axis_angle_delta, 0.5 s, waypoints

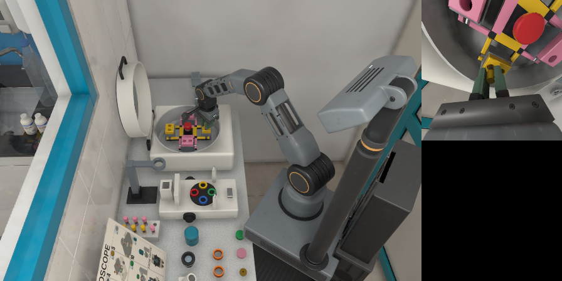R 556 -140 145, 1 0 -100, 96 -28 1, 14. Base. Camera -54 728 1228, 38 -55 -75, -83 -56 0

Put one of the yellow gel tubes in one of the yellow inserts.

position: 0.0 0.0 -0.1; rotation: 0.16 0.99 0.01 0.8; gripper: 2.9
base: 0.0 0.0 0.0
